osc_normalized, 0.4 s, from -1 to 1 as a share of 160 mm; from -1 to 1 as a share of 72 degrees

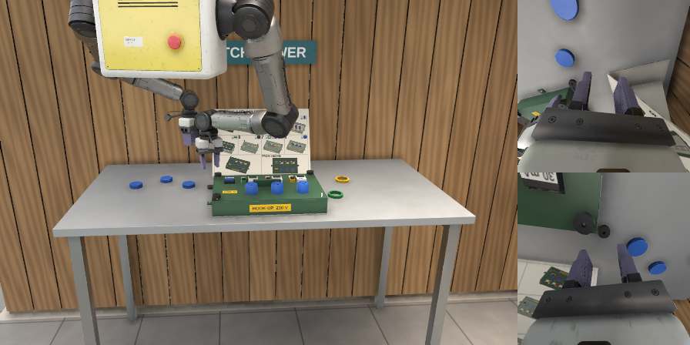R 378 6 104, 0 0 -100, -54 84 0, 42. L 499 120 158, 0 0 -100, 97 -24 0, 38. Base. Camera -1127 -470 614, 93 17 -33, 19 -98 0

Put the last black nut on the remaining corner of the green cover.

[0.011, 0.004, -0.130, 0.003, -0.002, -0.039, 0.10, 0.000, 0.000, 0.000, 0.000, 0.000, 0.000, 0.19, 0.000, 0.000, 0.000]
